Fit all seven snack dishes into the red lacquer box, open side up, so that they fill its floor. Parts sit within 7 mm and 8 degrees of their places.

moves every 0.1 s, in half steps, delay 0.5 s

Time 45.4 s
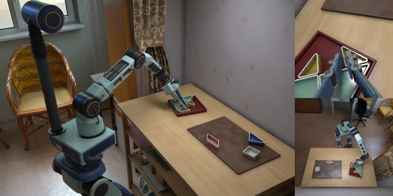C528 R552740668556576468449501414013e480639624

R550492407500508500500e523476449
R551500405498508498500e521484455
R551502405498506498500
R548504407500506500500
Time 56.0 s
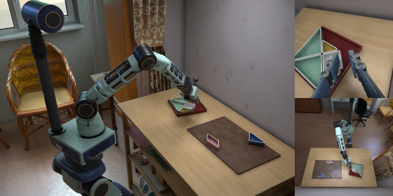C528 R568726659532573560588500453026e495620573

R521506397498492500500e500504466
R519504401498490500500
R521504399498490502500
R521506397498492502500
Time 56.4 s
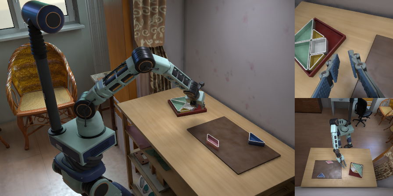C528 R572724637527574562591500459026e494617560

R519506397498492500500e506516472
R519504397498492500500e508520474
R521506399498490502500
R521506399498490502500e516534473
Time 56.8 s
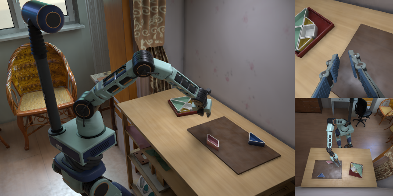C528 R576725614523575562594500466026e494619551

R519506401498492500500e515532479
R518504405500492500500e514536477
R518504417500494500500e515538479
R514504435498496500500e515530491
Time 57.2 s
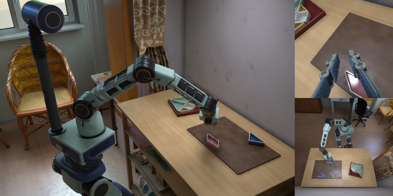C528 R581726592518576563596500472026e495622544

R506502464e510516501
R503500488500498500500
R500502500
hold
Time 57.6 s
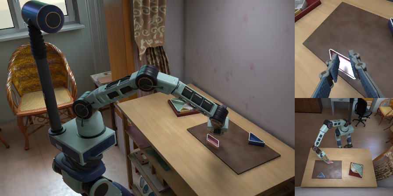C528 R585727571514576563598500478026e498630538

R500502504
R503514520
R506528534
R506540530498500498500
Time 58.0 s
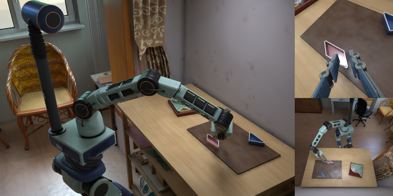C528 R586727564512576563598500480026e501635537

R503542516
R500534506500500500500
R500524502
R500512500
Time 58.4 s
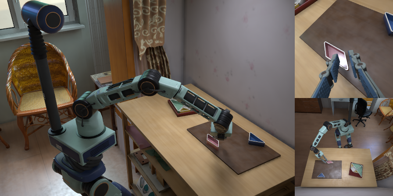C528 R586729567512576563598500480026e501635538

hold
R500500498
R502500498500500500474
hold
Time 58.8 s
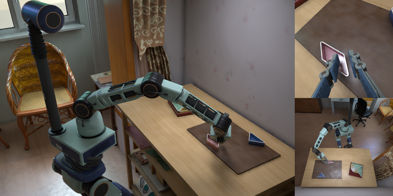C528 R587737570513577563598500480026e503639540

R500500500
hold
hold
hold
hold
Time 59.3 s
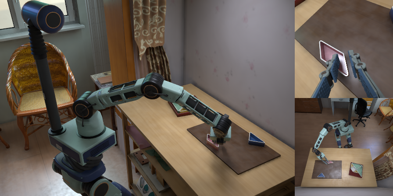C528 R587738570513577563598500480026e504640539

hold
R500470500
R500442506
R496432532500502500500
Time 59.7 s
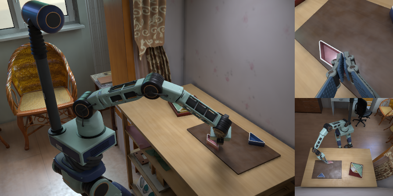C528 R587738570513577563598500480003e504640539

R494440562500504500500
R492462588500506500500
R491482600500508500500e487462539
R491496604500508502500
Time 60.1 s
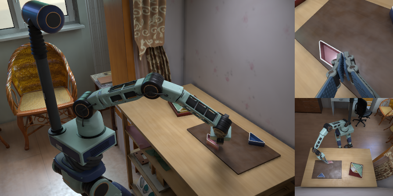C528 R587736570513576563598500480002e503639540

R491498606500508500500
R491500604500508500500
R489500605502510500500
R489498603502510500500
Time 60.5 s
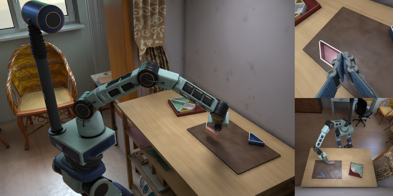C528 R586724582515577562597499477002e499628546

R489500605500508500500
R491500606500508500500
R491500608500508500500
R491500604500510500500
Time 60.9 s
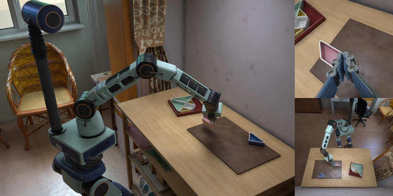C528 R584724605519577561596500471002e497622556

R491500604500510500500
R491500604502508498500e492506554
R491498604502508498500e492510556
R489500603500510500500e488512563
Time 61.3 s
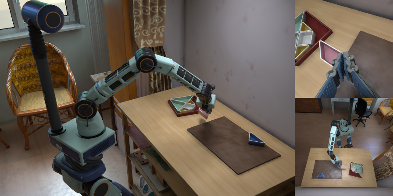C528 R582724628523577560594500465002e496620568

R489502603500510500500
R491504606500508500500
R491510598500508498500
R493524578502506498500
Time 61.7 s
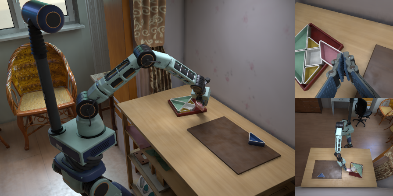C528 R580724651527577559591500459002e495621581

R494532552502506498500
R501522522
hold
hold
